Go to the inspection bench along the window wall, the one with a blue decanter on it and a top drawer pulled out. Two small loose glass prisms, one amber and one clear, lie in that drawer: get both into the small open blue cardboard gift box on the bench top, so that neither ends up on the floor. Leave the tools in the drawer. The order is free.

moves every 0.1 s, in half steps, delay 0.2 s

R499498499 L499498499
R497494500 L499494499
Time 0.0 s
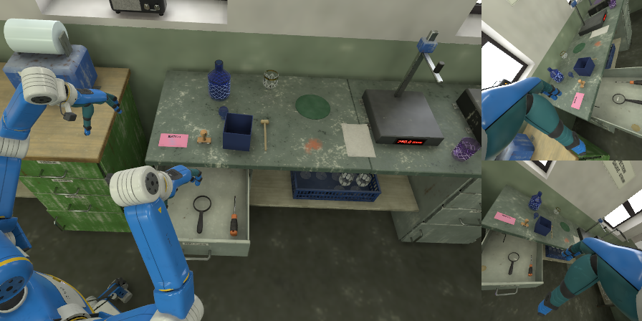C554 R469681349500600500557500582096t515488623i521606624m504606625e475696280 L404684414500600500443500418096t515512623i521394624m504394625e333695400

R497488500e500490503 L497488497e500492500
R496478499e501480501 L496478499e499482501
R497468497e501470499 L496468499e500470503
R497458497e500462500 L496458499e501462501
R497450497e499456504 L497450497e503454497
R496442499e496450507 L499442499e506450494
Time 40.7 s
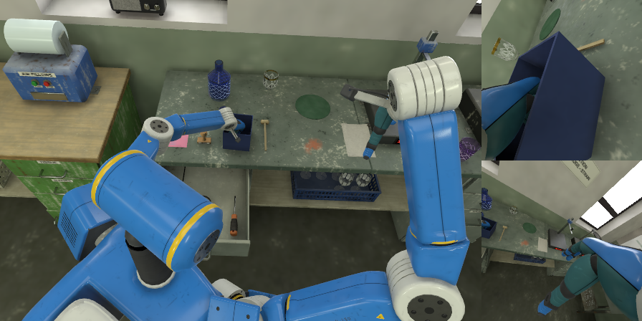C554 R574618351500600500556500583096t515488623i521606624m504606625e580633282 L504782485478597502438488422027t516482607i516425607m506456571e440701415

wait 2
L497486497
L497474497e497482503
L501454499e497472506
L506440497e499464507
L510420496
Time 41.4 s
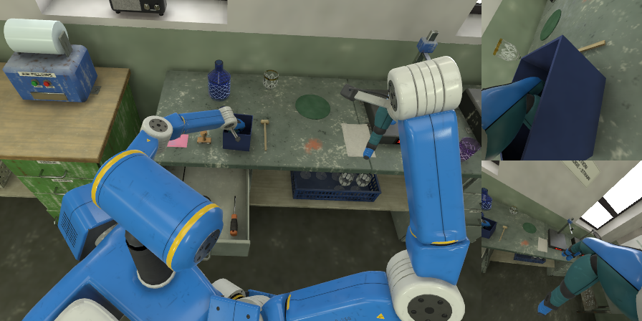C554 R574618351500600500556500583096t515488623i521606624m504606625e580633281 L504780485478597502438488422027t516482607i516425607m506456574e439699415

L510404496
L507394498
L501392496
L497392486
L492396473
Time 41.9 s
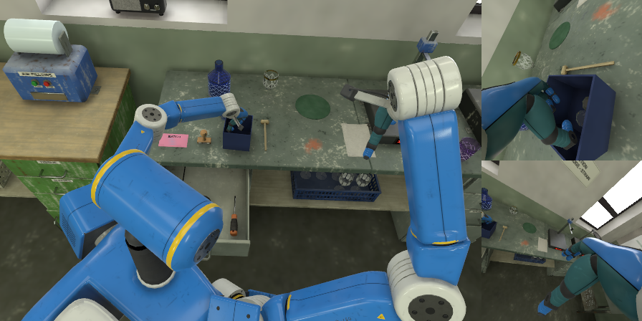C554 R574618351500600500556500583096t515488623i521606624m504606625e580633281 L506761485478597503438488422027t516482607i516425607m506456574e436688417

L488410461e466444501
L486426454
L487444456
L491458466
L495476482
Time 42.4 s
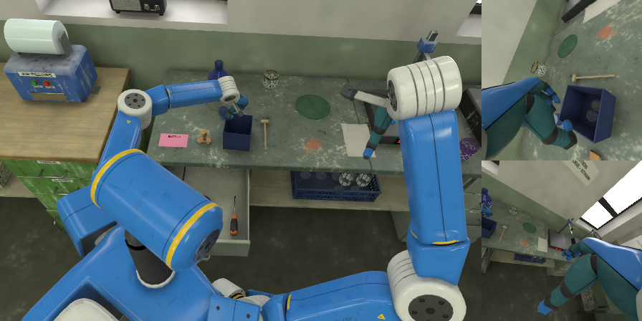C554 R574618351500600500556500583096t515488623i521606624m504606625e580633281 L504736477478598503438489422027t516482607i516425607m506456574e426672417

L497490492
hold
hold
hold
hold
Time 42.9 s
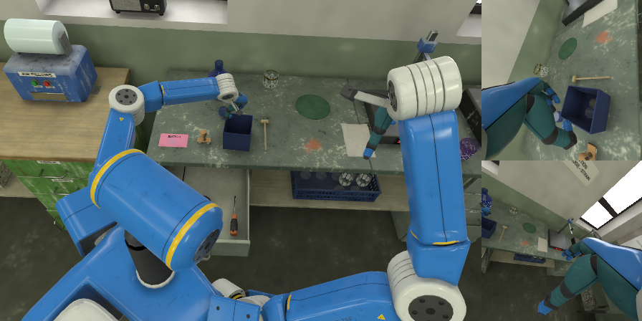C554 R574618351500600500556500583096t515488623i521606624m504606625e580633281 L503732474478597503438488422027t516482607i516425607m506456574e424671417

hold
hold
hold
hold
hold
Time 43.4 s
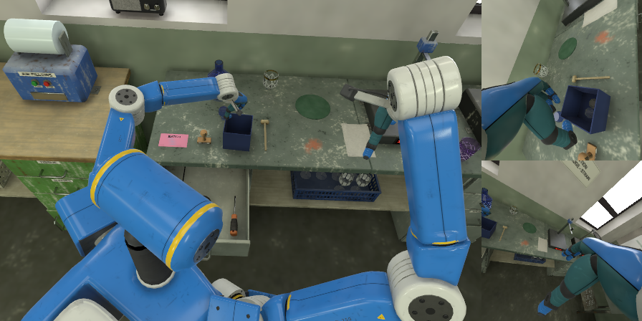C554 R574618351500600500556500583096t515488623i521606624m504606625e580633281 L503732474478597502438488422027t516482607i516425607m506456574e424671417

hold
hold
hold
hold
hold
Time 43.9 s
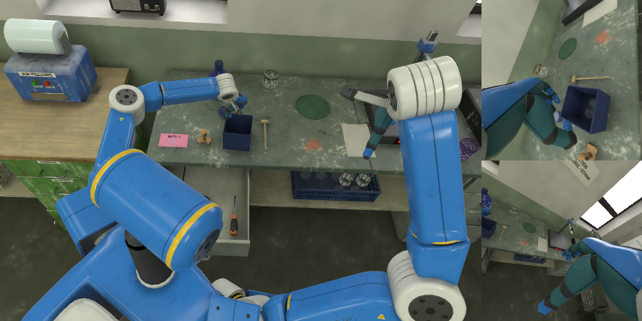C554 R574618351500600500556500583096t515488623i521606624m504606625e580633281 L503732474478597502438488422027t516482607i516425607m506456574e424671417

done
